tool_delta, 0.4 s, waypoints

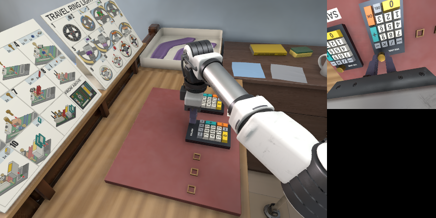R 76 450 455, -1 100 -1, -26 -1 -97, 21. Camera 1387, -4 67 74, 100 6 0

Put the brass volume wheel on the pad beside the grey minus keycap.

R502501504500500500479
